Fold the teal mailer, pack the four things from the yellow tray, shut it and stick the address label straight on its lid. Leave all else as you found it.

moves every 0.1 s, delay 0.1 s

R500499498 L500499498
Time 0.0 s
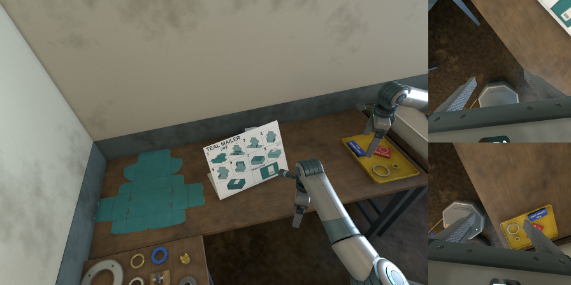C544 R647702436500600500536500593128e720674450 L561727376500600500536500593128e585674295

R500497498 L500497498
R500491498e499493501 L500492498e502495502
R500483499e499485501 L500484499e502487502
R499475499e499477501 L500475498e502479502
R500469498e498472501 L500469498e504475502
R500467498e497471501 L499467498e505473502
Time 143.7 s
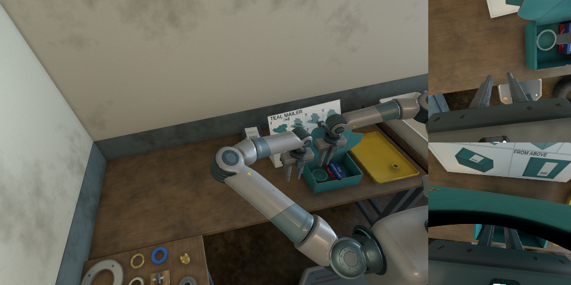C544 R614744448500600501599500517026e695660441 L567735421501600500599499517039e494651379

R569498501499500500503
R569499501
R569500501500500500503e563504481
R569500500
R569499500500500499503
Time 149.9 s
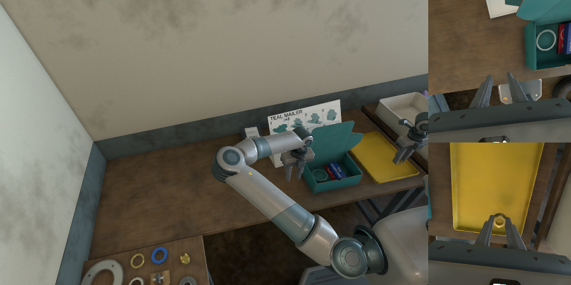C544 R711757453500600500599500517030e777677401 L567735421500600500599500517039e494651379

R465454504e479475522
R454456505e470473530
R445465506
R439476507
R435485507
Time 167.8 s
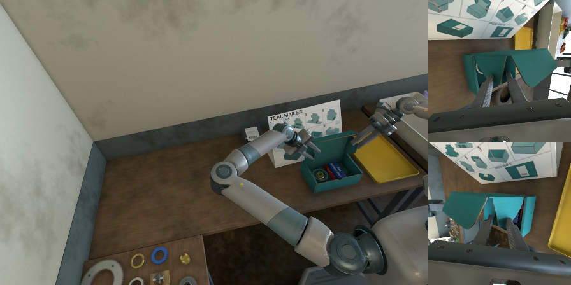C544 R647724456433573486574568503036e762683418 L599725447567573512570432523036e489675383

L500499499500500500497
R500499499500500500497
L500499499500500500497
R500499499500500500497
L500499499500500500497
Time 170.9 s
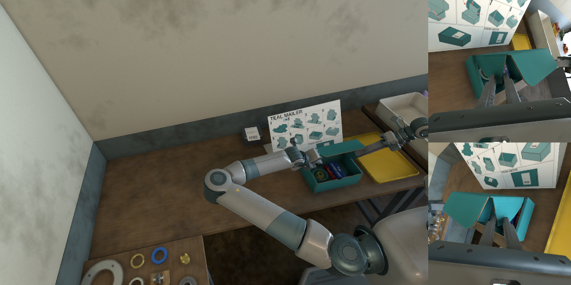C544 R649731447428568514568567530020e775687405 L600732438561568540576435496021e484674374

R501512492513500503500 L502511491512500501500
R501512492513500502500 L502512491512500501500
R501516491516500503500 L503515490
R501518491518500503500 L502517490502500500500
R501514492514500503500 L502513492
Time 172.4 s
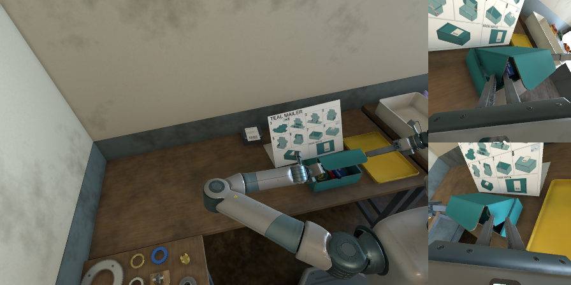C544 R661729447432568526572556540028e784688392 L601740433559563550577438487020e482686373

R502472522482501484500
R494478517484501483500
R486485513486501481500
R477493507488501479500
R470498503489501479500
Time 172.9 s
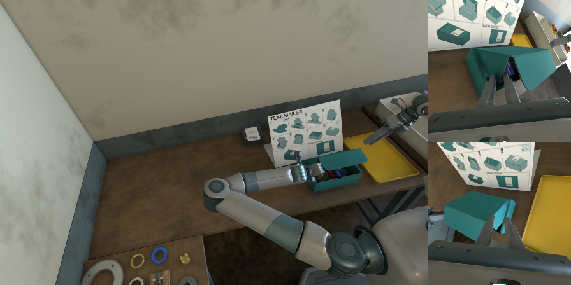C544 R659720456452587508585544527028e769675410 L601740433559563550577438487020e482686373

R464502500490501479500
R462503499490501479500e425470545
R460504498490501478500
R461504497490501478500
R462506494490501479500
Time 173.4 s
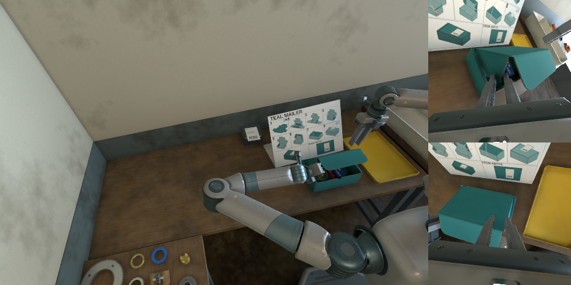C544 R644721456482598494596518521028e739662430 L601740433559563549577438487020e482686373

R465507491491501482500
R471511485494501488500
R479513482
R489510485 L501500500
R496505491500500500500 L501501500500500500510
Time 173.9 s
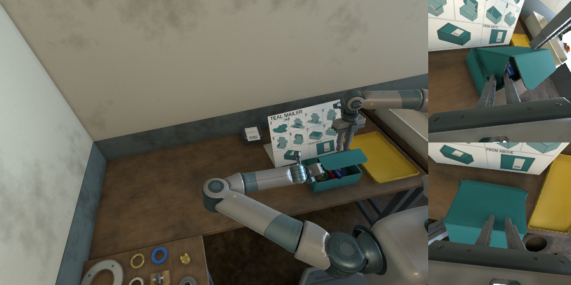C544 R631726450503599485598500519028e711658438 L601740433560563549577438487020e482686373

L500500500500500500508
L497499498
L487489490497500499500e491485483
R501500498 L478477482493500499497
R501502496e499499500 L476461478489500502500
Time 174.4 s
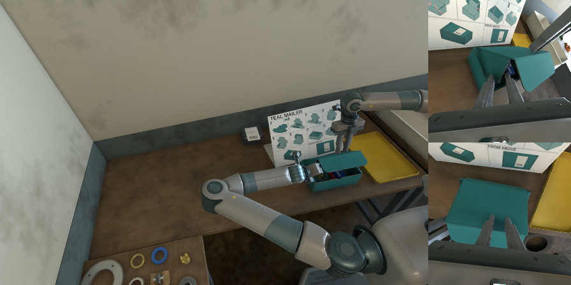C544 R630726449503599485598500519028e711658439 L598739432560564548577437488025e480685371

R502504493 L482451477487500506497
R502507491 L496447477488500511500
R503509490 L512452478490499515497
R503509491 L531467482494497517500e548433541
R503508492 L546482487499495518497e568433558
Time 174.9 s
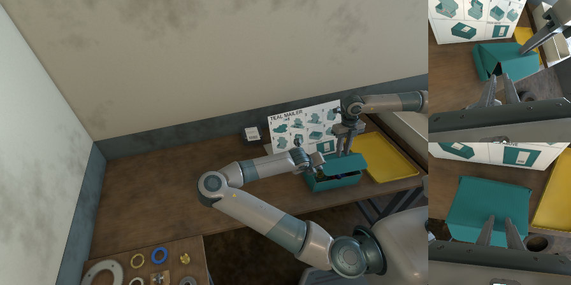C544 R631729447503599485598500519028e712658438 L595720423551577538584445499019e481663365

R503505495 L555494491503494519500e584447570
L559499493506494518497e595468576
L559504494507494517500e603481572
R501500498 L557509494508493517497e609491567
L548516493507495514500
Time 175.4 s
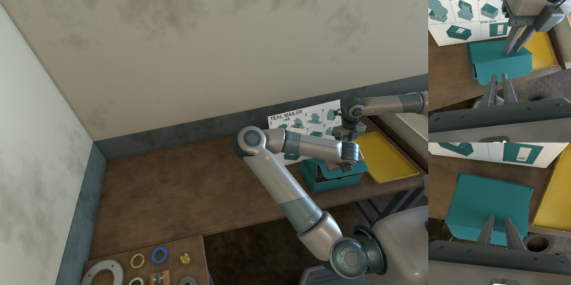C544 R631730445503599485598500519028e713659438 L618718420525586544595470506010e514642394

L536524493505497509497
L521523495
L509515496501499501497
hold
L500501498500500500500
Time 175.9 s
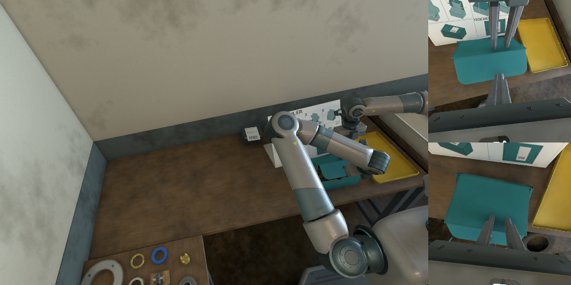C544 R632730445503599485598500519028e713659438 L630726419513586549598480509000e544643409

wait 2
L499499499
L498501500
R499499500500501500500 L496510504500502500500
R499498500500503500500 L494519508500503500500
R500499500 L494525510500503500500
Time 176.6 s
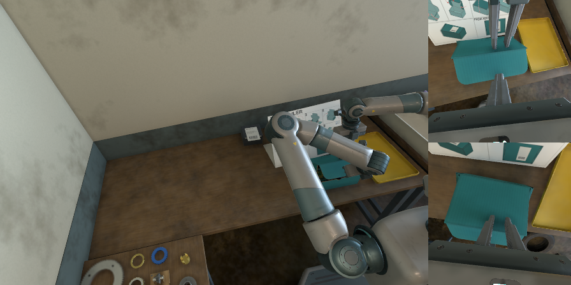C544 R631730445503599485598500519028e713659438 L629727419513586549598480508000e544644410

R500500499 L496525511
L497521513
L498515515
R500500498 L497510517
L497507518
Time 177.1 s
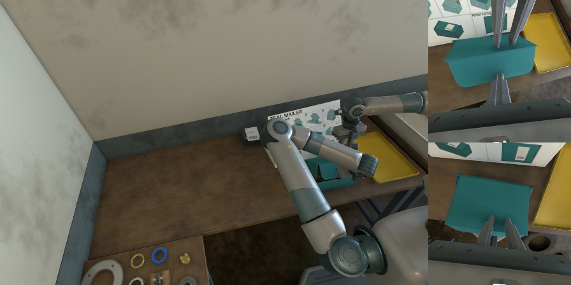C544 R631730445502599485599500517028e713659438 L627738425515586548598480505000e539654413

L497504518
R500501497 L497502516e493502498
R501504495 L498503511e496502499
R501508492 L499505506e499505501
R501512490 L500508501
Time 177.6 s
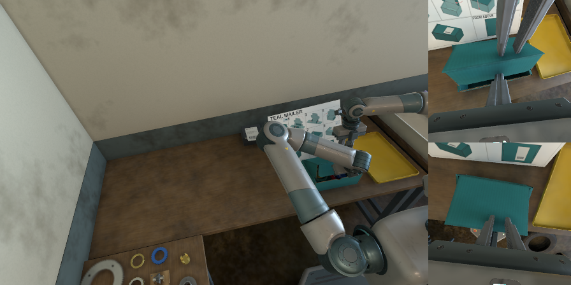C544 R631730445502599485599501516028e713659438 L626740431515586548598480505000e537656413

R501514489 L501509497
R501515489 L501508495
R501514490 L501507493
R501513492 L501507493
R501512493 L501506491
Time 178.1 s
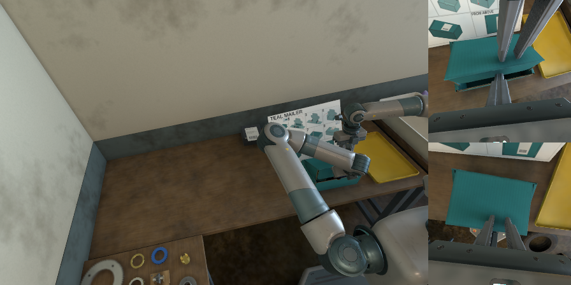C544 R632736442502599485599500517028e714661439 L627744430515586548598480505000e538659414

R501510494 L502501485
R501509495 L503493477
R501513494 L505481465e517481499
R501517493 L502473461501501501507
R501521493 L484471479502505505500
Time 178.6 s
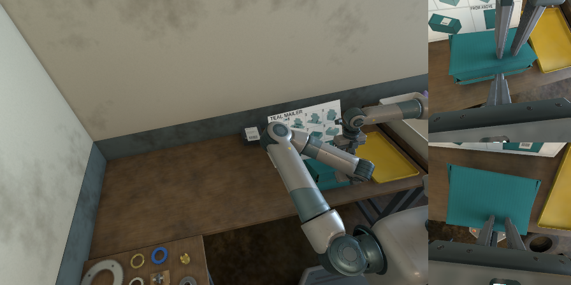C544 R632740440502599484599500517028e715664439 L628743423515586549598480506000e542658415

R501523494 L465473504504510509504
R500523496e497512503 L450475524505514512500
R499520498 L444476531506515513505
R499514499 L443475533506515514500
R500509499 L444475533507515514504e439488458
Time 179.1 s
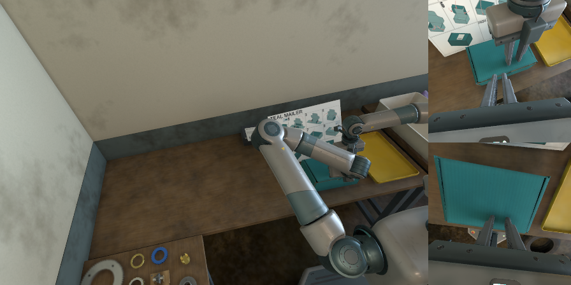C544 R633750438502599484599500517028e714669441 L612731425511585552599494489012e523646402

L444475532507516514500e442491456
R500500499 L444475533507516514504e446495455
R500485499 L444475533507515514500e450500457
R500467499 L445475533507515514504e455503458
R501449499 L445475533507515514500e458505459
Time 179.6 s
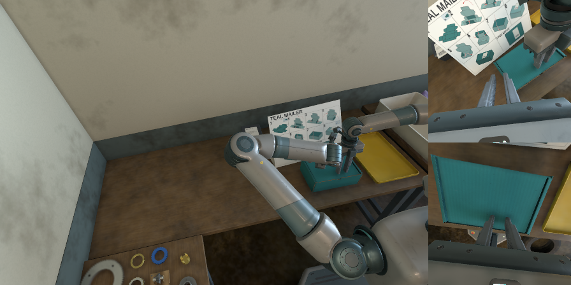C544 R633750438502599485599500517028e714669441 L590722437507582557594514468020e505644386

R504446500 L445474532507516514504e463506460
R518463509502500500500 L445475532507516514500e466509462
R533485520504499500503 L445476534507516514505e471510465
R545502528505499500500 L448482537507516514500
R550508531506499501503 L452491540507516515504
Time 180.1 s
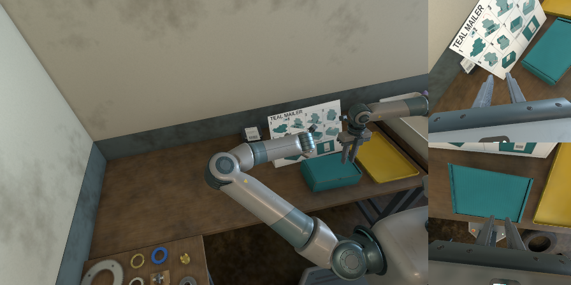C544 R637734441502599487599500517031e720660437 L566712451505578563579535450033e489647368

R551509531506499501500 L459507542507516515500
R551508531506499501500e540509484 L466522544507516515504
R550508530506500500500 L473533546508516514500
R546508529506500500500 L477539546508516514504e501524517
R539507524505500500500 L479543546508516514500e504523520
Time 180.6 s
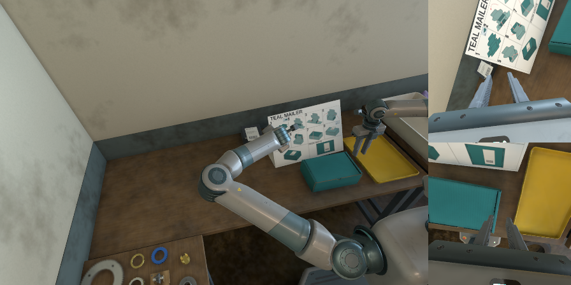C544 R657738455500600495598501518034e738664431 L548715469505573568556554438041e483655365

R530505518504499500503 L480543546507516514504
R518502510 L481544546507515514500
L481544546507515513504
L481544545507515513500
L482541543507515513500
